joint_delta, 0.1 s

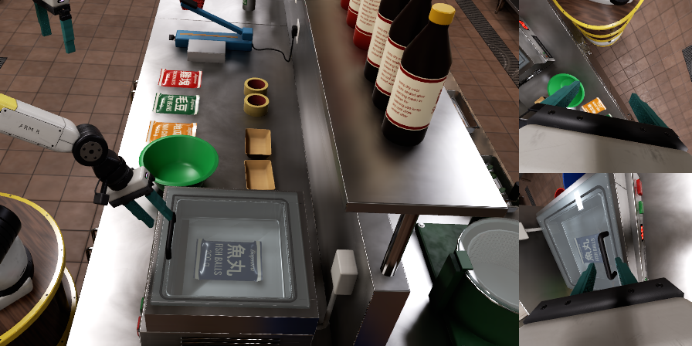R joints 55 -20 26 138 -17 26 -61, 404 -377 279, 38 -37 -85, -60 60 -53, 44. L joints -12 7 -2 73 -9 102 9, 495 155 503, 0 0 -100, 0 100 0, 110. Camera -106 -1097 1224, 57 47 -67, 69 -72 8

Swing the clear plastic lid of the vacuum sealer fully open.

R501502501500499498501500
